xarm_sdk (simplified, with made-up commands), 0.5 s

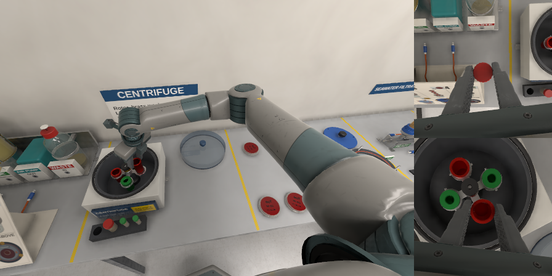R 619 131 173, 23 23 -94, 72 -70 0, 41. L 590 489 378, 31 -2 -95, -5 -100 0, 32. Base. Head -18 46. Camera 133 -22 743, 66 -22 -72, -31 -95 0
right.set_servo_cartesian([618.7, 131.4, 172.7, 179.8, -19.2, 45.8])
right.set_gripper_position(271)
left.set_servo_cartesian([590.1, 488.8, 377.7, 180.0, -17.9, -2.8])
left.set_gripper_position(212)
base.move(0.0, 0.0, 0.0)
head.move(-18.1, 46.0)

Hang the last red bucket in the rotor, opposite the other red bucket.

right.set_servo_cartesian([618.4, 131.1, 126.1, 180.1, -19.5, 45.7])
right.set_gripper_position(206)
left.set_servo_cartesian([590.2, 488.9, 377.8, 180.0, -17.9, -2.8])
left.set_gripper_position(160)
